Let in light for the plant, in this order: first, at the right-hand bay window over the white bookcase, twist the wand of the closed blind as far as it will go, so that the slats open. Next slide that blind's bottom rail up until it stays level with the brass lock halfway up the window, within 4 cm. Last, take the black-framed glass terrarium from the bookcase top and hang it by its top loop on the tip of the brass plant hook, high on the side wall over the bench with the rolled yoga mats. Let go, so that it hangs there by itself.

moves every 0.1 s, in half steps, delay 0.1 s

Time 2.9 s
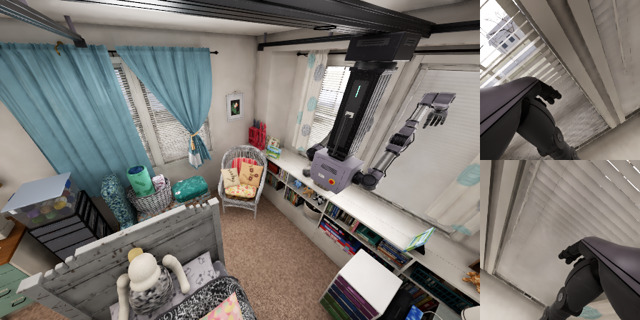C533 R836608523500600500584500554096t515488623i526605624m505606625r484606622l460602603e772624494 L781616625500600500416500446096t515512623i526395624m505394625r484394622l460398603e724633584

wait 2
Rr501490501l500498501
Rr504458494l505476507
Rr505437467l511447495
Rr504448447l512439467
Rr501477456l507461453
Rr500496478l502489465
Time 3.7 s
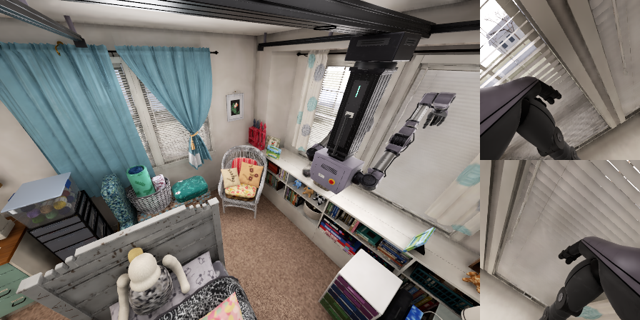C533 R836608523500600500584500554096t515488623i526605624m505606625r489540581l473540587e772624494 L781616625500600500416500446096t515512623i526395624m505394625r484394622l460398603e724633584

Rr500499493l499502485
Rr500500495l500501494
R514504500506502501500t500503501i500497501m500496500 L498494504
R538512499516504502500t500507501i499493501m500493500 L495486509504500499500
R557520497526506505500t500510501i499490501m500490500 L488478515506500497500
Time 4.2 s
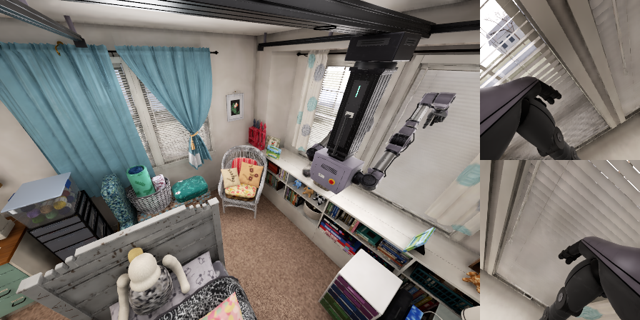C533 R838608523500600503585499553096t515489623i526604625m505604625r489540566l473538560e774625493 L781615626500600500416500446096t515512623i526395624m505394625r484394622l460398603e723631583

R567522496533508506500t500511501i499490500m500489500 L486474518507500495500
R567520494535510506500t500510500i499490500m500489500 L481470520505500495500
R564518492535510506500t500511500i499490500m500489500 L479468522505500493500
R553514493535510506500t500511500i499489500m500489500 L475466523505500491500
R545510494535510508500t500511500i499490500m500489500 L473466523503500488500
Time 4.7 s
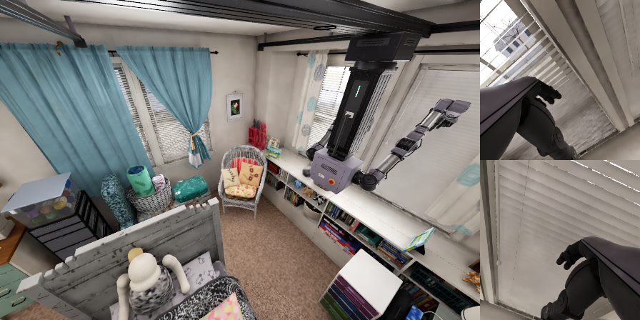C533 R854613522495595532589489544067t515506625i524587626m505587625r489540566l473538560e786634488 L776608631506600505416507447096t515512623i526395624m505394625r484394622l460398603e714623582

R537508493535510510500t500511500i499490500m500489500 L471466521501498488500
R530506490537510511500t500510500i499490500m500489500 L469466520502498486500
R519506490537510511500t500508500i500495500m500495500 L467468520500498486500
R511506489535508512500t500502500i500496500m500496500 L467470520500498486500
R504508486535508512500m500499500 L464468518500496484500
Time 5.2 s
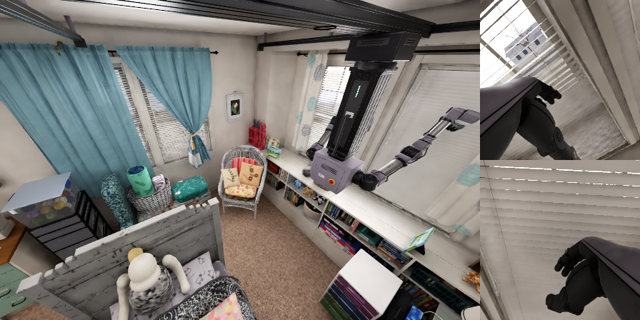C533 R862614521492578562594485531038t515520625i523573626m505573625r489540566l473538560e797649484 L769599636517598506418518446096t515512623i526395624m505394625r484394622l460398603e711622587

R498512484535508512500t500504499i500495499m500496499r500500499l500500499 L462472515498496484500
R492520483534510514500t500502500i500499500m500499500r500499500 L460474515498496486500
R488526480534510514500t500503500i500498500m500498500r500500499 L458476515500498486500
R487532478534510514500t499500500i500501500m500501500r500500501 L458476517500498486500
R487536474535510512500i500501500m500501500l500500501 L460476515502496486500
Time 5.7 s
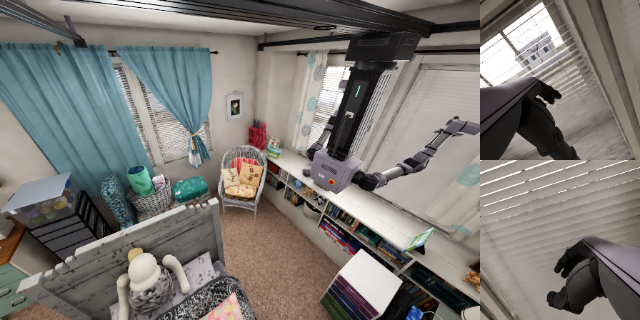C533 R860618518491554583598488519033t515523624i523570626m505570625r489540566l473538559e807673477 L759592641531595507423529443096t515512623i526395624m505394625r484394622l460398603e710625594

R491536475533510512500 L462476513501496488500
R495536473535510512500 L466478514501498490500
R497532473535508510500t501500500 L470478514501498492500
R498530471535506510500 L474478511501498492500
R497524473535506508500 L479480509503498494500
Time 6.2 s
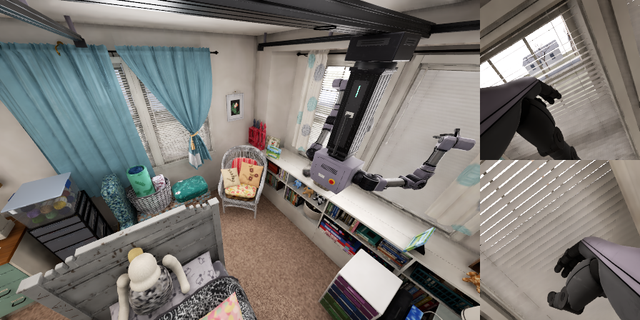C533 R858626512495525597600495507034t515522624i523571626m505571625r489540567l473538560e809697460 L750586644540591509428537442096t515512623i526395624m505394625r484394622l460398603e705624596

R495520477531504508500 L483484510503500494500
R492518481525500507500 L485486510
R494512485520500504500 L489488509500498496500
R495508491514500504500 L491492505
hold
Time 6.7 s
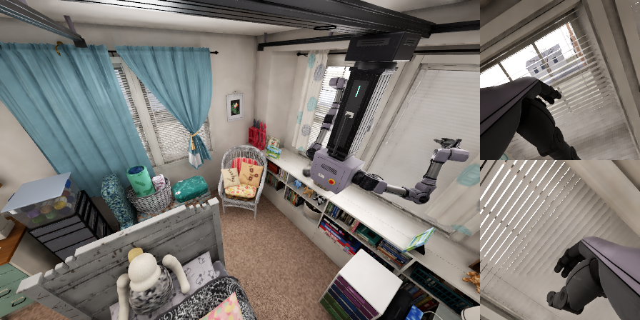C533 R857630507496502600600500504034t515522624i523571626m505571625r489540567l473538560e805708445 L746582647543590510430541441096t515512623i526395624m505394625r484394622l460398603e701621596

hold
hold
B501503500
B505512500
B511523500
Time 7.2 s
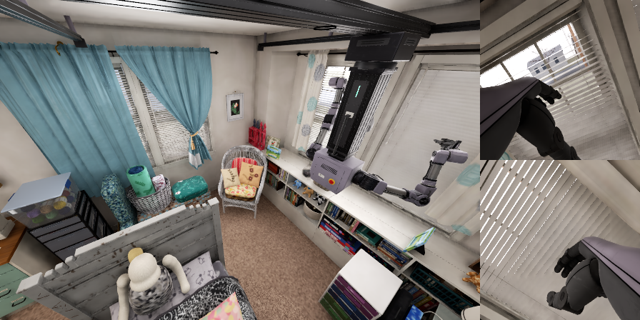C533 R856630507496500600600500504034t515522624i523571626m505571625r489540567l473538560e804708446 L746582648544589510430541441096t515512623i526395624m505394625r484394622l460398603e701621598

B516535499
L500498500 B521545499
B524552499
B527558499
B527561499
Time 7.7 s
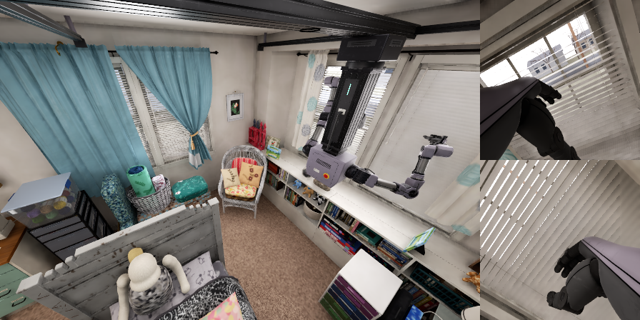C533 R853630530496500600600500504034t515522624i523571626m505571625r489540567l473538560e801708472 L743581671544589510430541441096t515512623i526395624m505394625r484394622l460398603e698621624

B527559499
B526557499
B523551499
B520543499
B516534499
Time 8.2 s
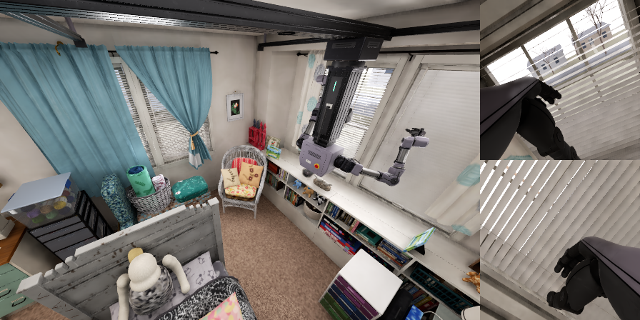C533 R849630562497500600600500503034t515522624i523571626m505571625r489540567l473538560e796708503 L739581703544589510430541442096t515512623i526395624m505394625r484394622l460398603e694621655

B511523500
B505512500
hold
hold
hold
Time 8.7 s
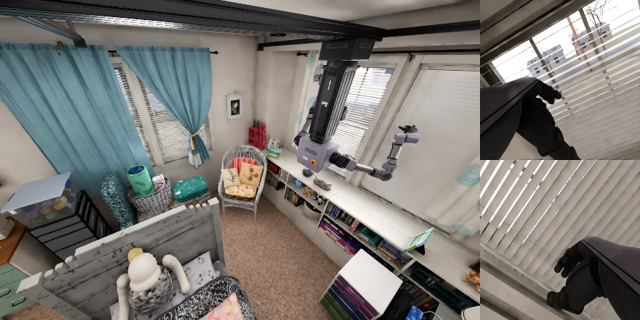C533 R848630571497500600600500503034t515522624i523571626m505571625r489540567l473538560e795708509 L738581712544589510430541442096t515512623i526395624m505394625r484394622l460398603e693621662

hold
hold
R500502500 L500502500
R500508500e500508500 L500508500e500508500
R500518500e500518500 L500518500e498518500
R500530500e500530502 L500530500e496530498
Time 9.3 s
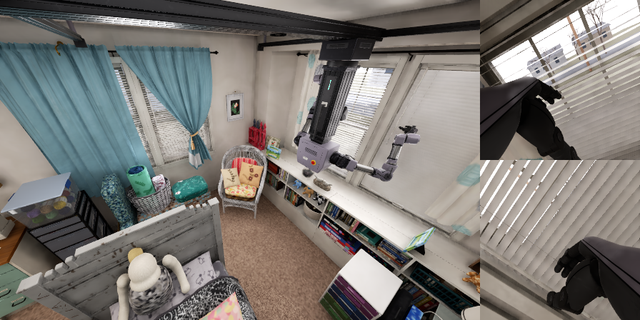C533 R848631571497500600600500503034t515522624i523571626m505571625r489540567l473538560e795710509 L738583712544589510430541442096t515512623i526395624m505394625r484394622l460398603e693623662

R500542500e500540500 L500542500e502542502
R500552500e497550494 L500552500e511556507
R500552500e497550492 L498552500e513558510
R500546500e499544496 L500546500e505548505
R500542500e500542500 L500544500e500544500
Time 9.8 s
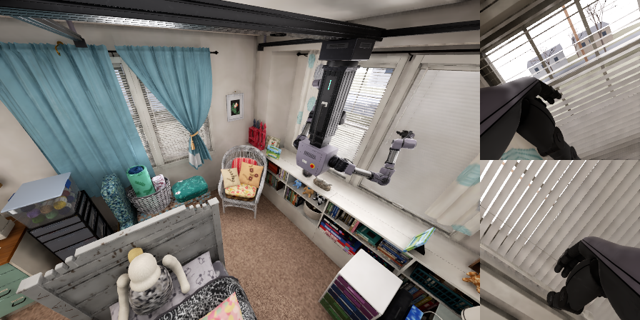C533 R848644571497500600600500503034t515522624i523571626m505571625r489540567l473538560e795722508 L738595712544589510430541442096t515512623i526395624m505394625r484394622l460398603e695636664

R500540500e500542502 L500542500e498542498
R500544500e500544500 L500544500e500544500
R500544500e500544500 L500544500e500544500
R500544500e500544500 L500544500e500544500
R500542500e500542500 L500542500e500542500
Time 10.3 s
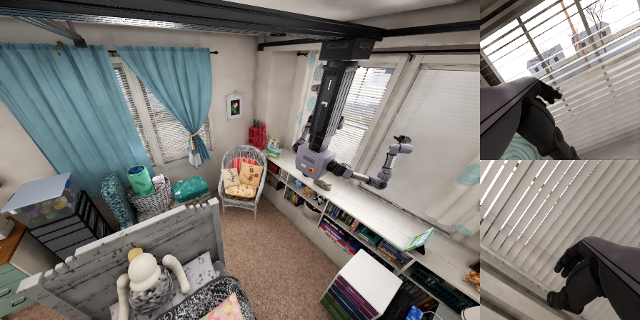C533 R848655571497500600600500503034t515522624i523571626m505571625r489540567l473538560e795734508 L738606712544589510430541442096t515512623i526395624m505394625r484394622l460398603e695648664

R500540500e500542502 L498540500e496540498
R500542500e500542500 L498542500e498542500
R500542500e500542502 L500540500e498540498
R500542500e500542500 L502542500e498542498
R500540500e500540502 L500540498e500540500
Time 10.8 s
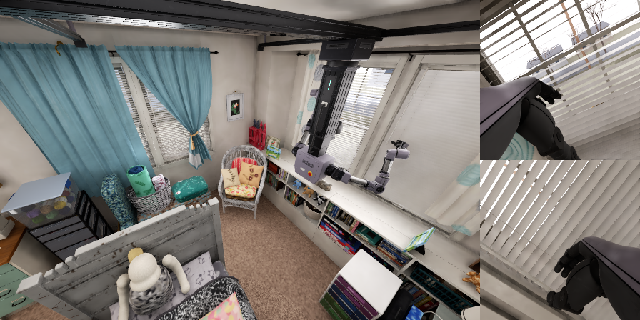C533 R848666571497500600600500503034t515522624i523571626m505571625r489540567l473538560e795745508 L738617712544589510430541442096t515512623i526395624m505394625r484394622l460398603e695659663

R500542500e500542500 L500542500e502542500
R500540500e502540502 L500540500e496538498
R500530500e505534511 L500530500e485524488
R500520500e505524511 L500520500e483514488
hold
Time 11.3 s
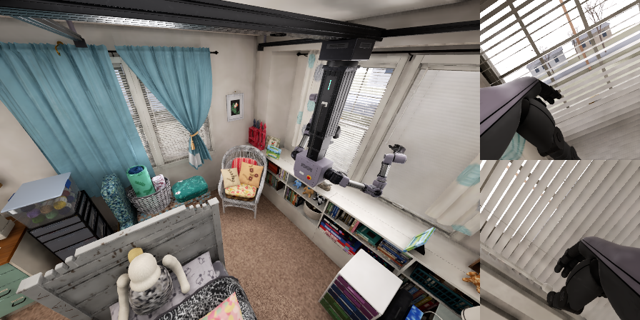C533 R848676571497500600600500503034t515522624i523571626m505571625r489540567l473538560e795754509 L738627712544589510430541442096t515512623i526395624m505394625r484394622l460398603e693667662

hold
hold
hold
hold
R509506527t500502500i500497500m500498500
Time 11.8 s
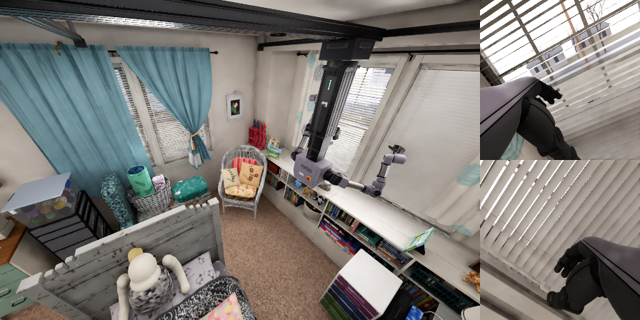C533 R848676571497500600600500503034t515522624i523571626m505571625r489540567l473538560e796754509 L738627712544589510430541442096t515512623i526395624m505394625r484394622l460398603e693667662

R517510557i500498500m500499500r500500499
R519510573t500511498i500494499m500495499r500500498l500500498
R515508570t500502500i500498500m500498500r500500499l500500499
R506506561t500505499i500496499m500497499
R500500546t500497501i500501500m500500501r500500501l500500501
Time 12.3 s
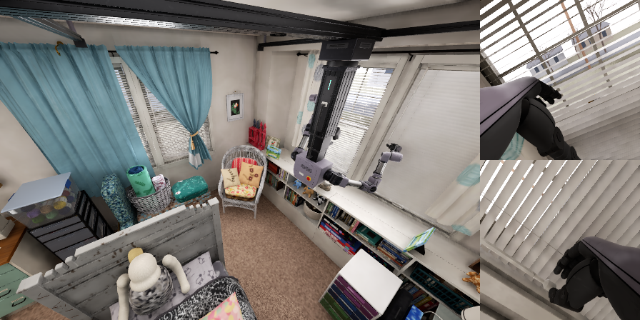C533 R851678586496500600600500504024t515529624i522567625m505568625r489540565l473538559e797756530 L738627712544589510430541442096t515512623i526395624m505394625r484394622l460398603e693667662

R499500526
hold
hold
Rt500499500
hold
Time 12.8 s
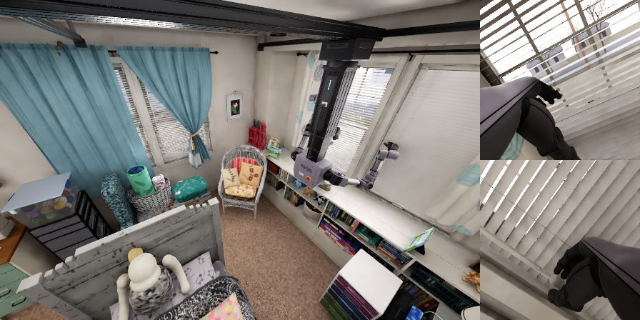C533 R851678590497500600600500503027t515526624i522567625m505568626r489540566l473538560e796756535 L738627712544589510430541442096t515512623i526395624m505394625r484394622l460398603e693667662

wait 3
R502500498
hold
R500500500
hold
Rt500503500i500498500m500496500
R500500500500502500500t500505500i500496500m500494500
R498500500500504500500
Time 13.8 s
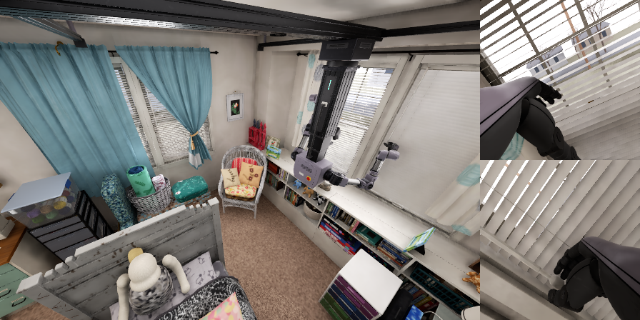C533 R851678590497500600600500503022t515528624i522566625m505565626r489540566l473538560e796756535 L738627712544589510430541442096t515512623i526395624m505394625r484394622l460398603e693667662

R498502500500506500500t500504500i500496500m500494499
Rt500504500i500496500m500499499
R500500500500504500500i500496500
Rt500499500i500501500m500499499
R498500500500504500500t501512496i500495498m500492497r500500499l500500499
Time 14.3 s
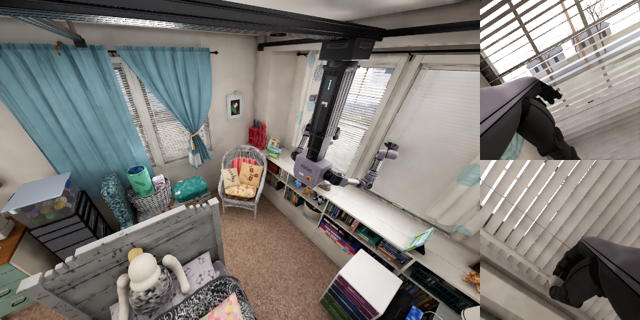C533 R851678590501500600600500499016t515532625i522562625m505563625r489540566l473538560e796757536 L738627712544589510430541442096t515512623i526395624m505394625r484394622l460398603e693667662

R498500502500510500500t503525490i499488496m500486495r500500497l500500497
R496500501500524500500t504534484i499482493m500482492
R494500501500536500500r500500497
R492500503500546500500m500483491r500500497l500500498
R492500503500554500500l500500498
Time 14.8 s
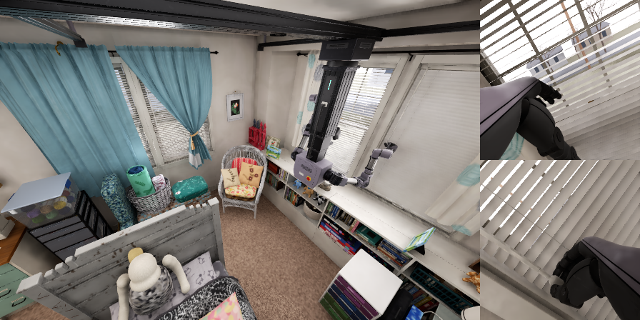C533 R851678590525500597597500475012t515534623i522561625m505560625r489540562l473538556e793759550 L738627712544589510430541442096t515512623i526395624m505394625r484394622l460398603e693667662

R491500505500554500500r500500497l500500498
R491500505500556500500m500483492r500501497l500500498
R493500507500556500500
R493500507500556500500t505533484r500501497l500501498
R495500507500556500500
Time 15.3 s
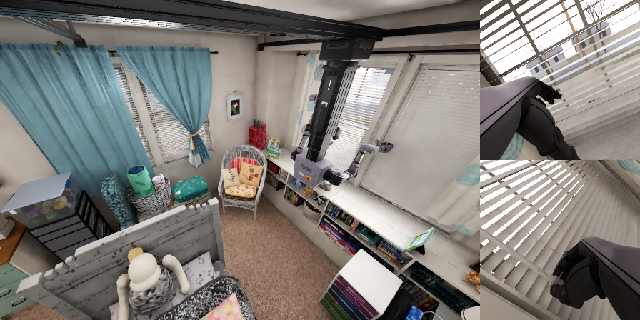C533 R850678590568500574574500432012t515534624i522560625m505560625r488541558l473538553e778758578 L738627712544589510430541442096t515512623i526395624m505394625r484394622l460398603e693667662

R495500507500558500500
R497500510500556500500r500501499l500501498
R497500510500556500500
R499500510500554500500
R499500510500554500500
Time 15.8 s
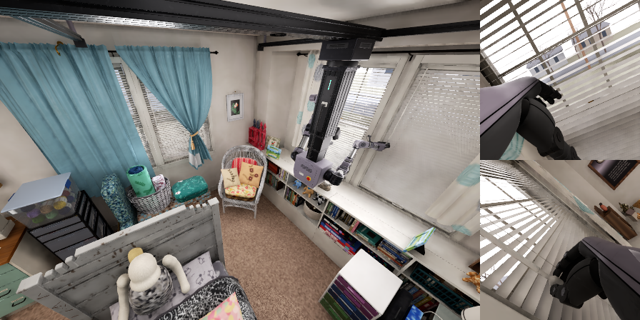C533 R850678591595501532532501405011t515534624i522560625m505560625r488542556l472539551e769754590 L738627712544589510430541442096t515512623i526395624m505394625r484394622l460398603e693667662

R501500508500554500500
R501500508498548498500
R503500506498542498500
R503500504500530500500
R502500500
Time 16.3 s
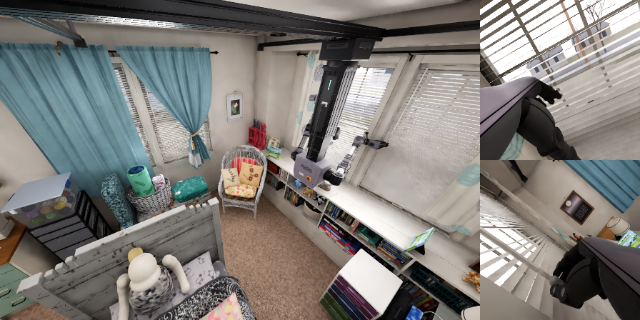C533 R850678592600500492492500400011t515534624i522560625m505560625r488542556l472539551e770745590 L738627712544589510430541442096t515512623i526395624m505394625r484394622l460398603e693667662

hold
hold
R502500498500498500500t503526489i499488496m500487494r500501500l500501500
R502500496500496500500t501509497i500496499m500496498r500501500
R502500496500496500500t500499500i500501500m500501500r500499500l500499500
